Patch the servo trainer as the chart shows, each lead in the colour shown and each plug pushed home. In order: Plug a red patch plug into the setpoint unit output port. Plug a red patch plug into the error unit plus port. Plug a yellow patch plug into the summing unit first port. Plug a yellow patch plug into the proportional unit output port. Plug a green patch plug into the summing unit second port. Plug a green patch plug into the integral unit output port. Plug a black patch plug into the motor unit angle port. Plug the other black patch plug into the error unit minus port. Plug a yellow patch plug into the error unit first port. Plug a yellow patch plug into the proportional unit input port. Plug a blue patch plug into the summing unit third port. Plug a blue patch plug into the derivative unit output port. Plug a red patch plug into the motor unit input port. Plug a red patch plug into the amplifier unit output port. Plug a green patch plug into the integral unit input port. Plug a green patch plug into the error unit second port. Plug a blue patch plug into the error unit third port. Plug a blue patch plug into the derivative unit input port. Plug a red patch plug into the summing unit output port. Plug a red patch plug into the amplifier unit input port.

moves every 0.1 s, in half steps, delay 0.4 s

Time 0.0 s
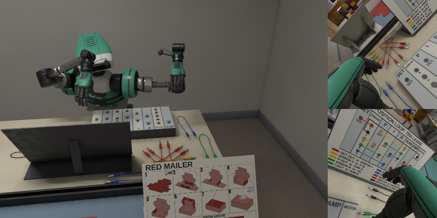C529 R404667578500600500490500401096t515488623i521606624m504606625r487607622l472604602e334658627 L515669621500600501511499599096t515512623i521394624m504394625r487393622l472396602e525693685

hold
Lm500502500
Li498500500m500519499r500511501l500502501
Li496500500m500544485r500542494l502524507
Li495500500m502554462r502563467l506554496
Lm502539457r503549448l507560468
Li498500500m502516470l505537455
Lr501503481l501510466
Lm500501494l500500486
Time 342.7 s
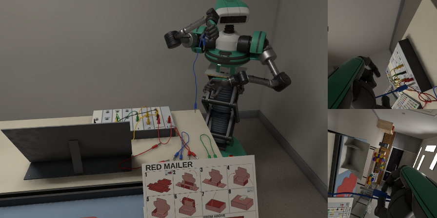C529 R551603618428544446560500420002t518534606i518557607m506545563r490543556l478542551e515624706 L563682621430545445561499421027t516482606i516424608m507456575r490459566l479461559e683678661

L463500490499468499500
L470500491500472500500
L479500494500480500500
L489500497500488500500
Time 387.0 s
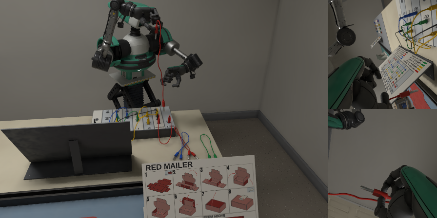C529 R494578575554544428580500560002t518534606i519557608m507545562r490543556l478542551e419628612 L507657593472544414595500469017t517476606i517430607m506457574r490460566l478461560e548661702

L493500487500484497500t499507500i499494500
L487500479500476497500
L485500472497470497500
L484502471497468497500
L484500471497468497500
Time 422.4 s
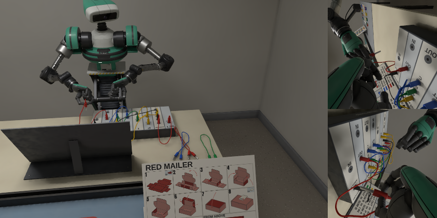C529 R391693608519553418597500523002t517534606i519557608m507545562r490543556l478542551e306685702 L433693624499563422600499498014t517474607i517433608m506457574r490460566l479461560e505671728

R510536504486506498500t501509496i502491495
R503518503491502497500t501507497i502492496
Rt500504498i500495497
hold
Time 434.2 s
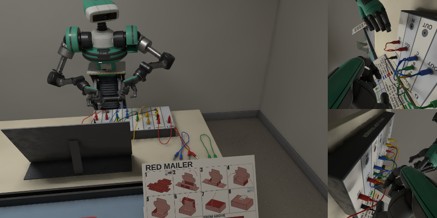C529 R398704627511548413599500512015t517526607i517568607m507544575r490540566l478540559e310698719 L448686617501565424600500501018t517476607i517430608m506457574r490460566l479461560e506666726

R508450497511520500500 L513488504500492500500
R511456488514528500500 L514486502499492499500
R510468490517532500500 L514486502499492499500
R507476490518532498500 L514486502499492501500
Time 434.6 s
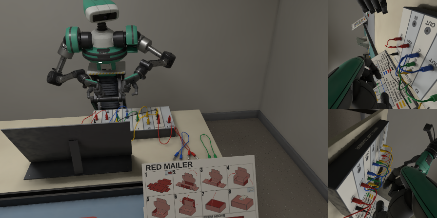C529 R397696638511549413599500512015t517526607i517568607m507544575r490540566l479539560e307699724 L451683618505564423600500506018t517476607i517430608m506457574r490460566l479461560e508665727

R505480491520532497500 L513488504499492501500
R507482493520534497500 L513488504499494499500
R508482491518534495500e541482456 L513488504499494499500
R508484491518534495500e520468444 L514488502500492500500
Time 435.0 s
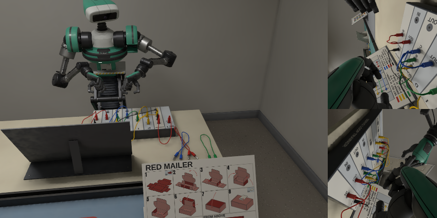C529 R398688637495557418600499494015t517526607i517568607m507544575r490540566l479539560e319701718 L454680618510564424599500512018t517476607i517430608m506457574r490460566l479461560e509663729

R505484491517532494500e511462442 L514490502500492500500
R507484490515532492500e511460445 L514488505499492499500
R507486490517532491500e511458447 L516488507499492499500
R507484490515534490500e513456452 L517488505499492501500
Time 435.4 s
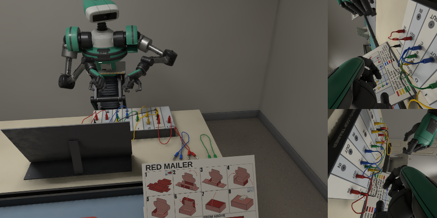C529 R399684636478568430595499469015t517526607i517568607m507544575r490540566l479539560e331700711 L457677619514563423598500517018t517476607i517430608m506457574r490460566l479461560e511662731

R507486490515534490500e511456456 L516490504499492501500
R508486488514532488500e512454459 L516490504499492499500
R508488488514532488500e509454462 L516490504499492499500
R508488488514532485500e509456464 L518490504500494500500
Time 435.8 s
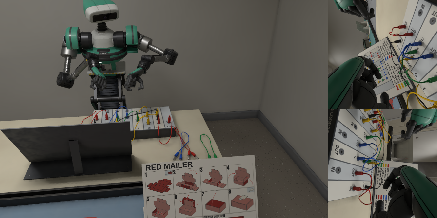C529 R400682634467577446585499447015t517526607i517568607m507544575r490540566l479539560e333692699 L460675620519562424597499523018t517476607i517430608m506457574r490460566l479461560e512660733

R508488488512534484500e508456469 L518492504500494500500
R508488488511534486500e508456471 L518492504499492499500
R508488488511532486500e508456474 L517490505499492499500
R508490488509532484500e505460477 L519492507500492500500
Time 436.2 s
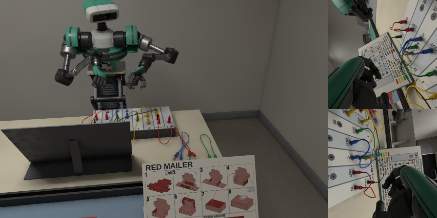C529 R401679632462586465567500426015t517526607i517568607m507544575r490540566l479539560e336680688 L464673621523562425596500530018t517476607i517430608m506457574r490460566l479461560e514659735

R510490487508532483500e505460480 L519492507499492501500
R508490486507534481500e504460482 L520492505497492500500
R510490487505534483500e502460483 L518492504499494499500
R508492486504534482500e502462486 L518492504500494500500
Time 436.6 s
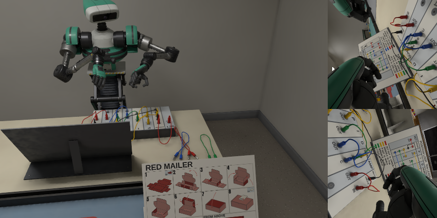C529 R403677630465591480549500413015t517526607i517568607m507544575r490540566l479539560e338673684 L468671622527561426594500534018t517476607i517430608m506457574r490460566l479461560e515658736

R510492487504532482500e503464489 L520492505500492500500
R510494487504532482500e503464489 L520494505499492499500
R511494486501532482500e503464489 L519496507499492499500
R509494484498534482500e501464490 L520494505500492500500
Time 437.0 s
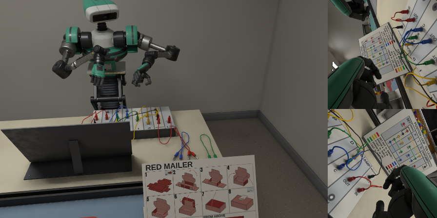C529 R406675628474596494523500403015t517526607i517568607m507544575r490540566l479539560e339662679 L472670623531560427592500539018t517476607i517430608m506457574r490460566l479461560e516656739

R509494484498534482500e503464491 L520492505500494500500
R511496486498534482500e504466493 L520494505499494499500
R511496486498530482500e505470494 L517496505499494499500
R505496491498518490500e503480497 L511496503
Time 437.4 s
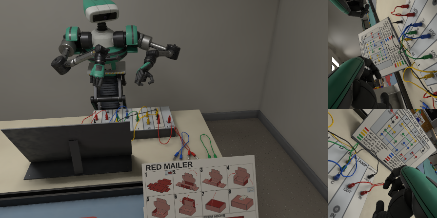C529 R408674625486599499502500400015t517526607i517568607m507544575r490540566l479539560e339657677 L476668624535560428590500544018t517476607i517430608m506457574r490460566l479461560e517655741

R500498497500508497500 L504498501500498500500
hold
hold
R505498494497512492500e503486497 L509498503500498500500
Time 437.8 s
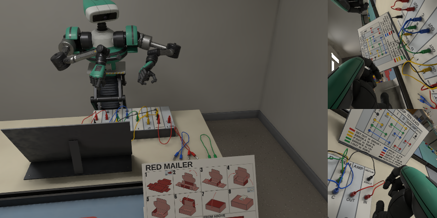C529 R411673621500600500476500403015t517526607i517568607m507544575r490540566l479539560e340648676 L481667625539559430587500549018t517476607i517430608m506457574r490460566l479461560e518653744

R510498487494526486500e508484497 L516496504500494500500
R511496483494534483500e517492500 L520494505500494500500
R512498484494532483500 L520496505499494499500
R511498486494526486500 L518496504499494499500
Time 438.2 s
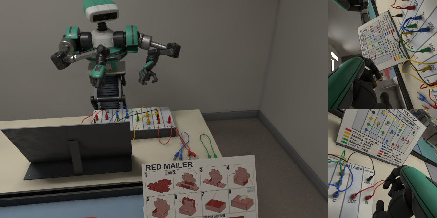C529 R411673621500600500474500403015t517526607i517568607m507544575r490540566l479539560e341648676 L481667625540559430587500549018t517476607i517430608m506457574r490460566l479461560e518653744

R507500490494520492500 L511498503500496500500
hold
R500500500499504499500 L501498501
R500500500
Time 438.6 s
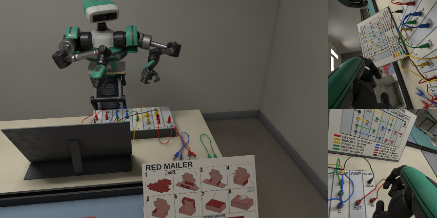C529 R414673618511599494454500411015t517526607i517568607m507544575r490540566l479539560e344646676 L485666626543559431585500553018t517476607i517430608m506457574r490460566l479461560e519652746

hold
hold
B500502499
B499504498
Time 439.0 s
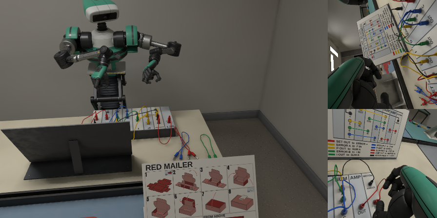C529 R415673616514599491446500416015t517526607i517568607m507544575r490540566l479539560e346647676 L487666626544559432584500554018t517476607i517430608m506457574r490460566l479461560e519651746

B498507497
B497511496
B496515495
B495517493
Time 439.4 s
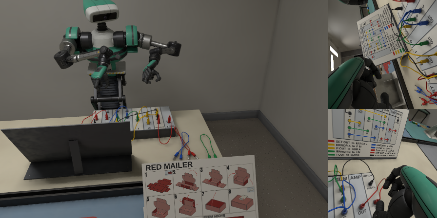C529 R415673616515598491446500416015t517526607i517568607m507544575r490540566l479539560e346647676 L487666626544559432584500554018t517476607i517430608m506457574r490460566l479461560e519651746

B495520492
B494523491
B493526490
B492529489
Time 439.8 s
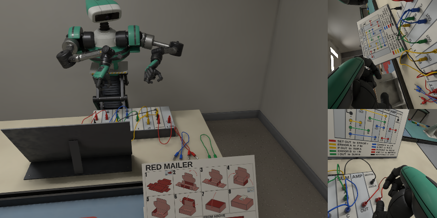C529 R418673618515598490445500417015t517526607i517568607m507544575r490540566l479539560e349647678 L490666627543559431585500553018t517476607i517430608m506457574r490460566l479461560e523651746

B492532488
B491535486
B491537485
B490539485
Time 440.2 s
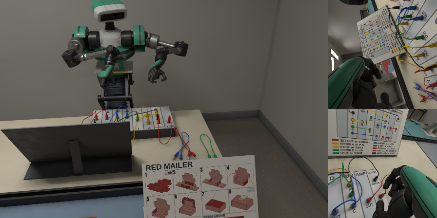C529 R423673621514598490443500418015t517526607i517568607m507544575r490540566l479539560e356647683 L496666628541559430586500550018t517476607i517430608m506457574r490460566l479461560e532651747

B489541484
B489544483
B489546482
B488547482
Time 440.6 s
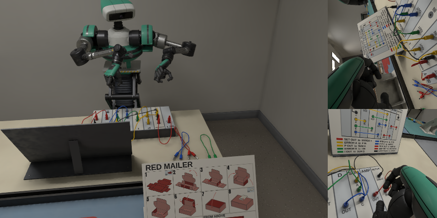C529 R432673625514598489439500421015t517526607i517568607m507544575r490540566l479539560e367647690 L505666629538559429588500547018t517476607i517430608m506457574r490460566l479461560e545651746

B487549481
B487550480
B487552480
B487553480
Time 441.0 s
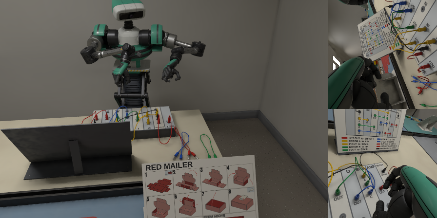C529 R443673630513598489435500424015t517526607i517568607m507544575r490540566l479539560e381647697 L516666630534559427591500542018t517476607i517430608m506457574r490460566l479461560e562651745

B487554479
B486554479
B486555479
B486555478
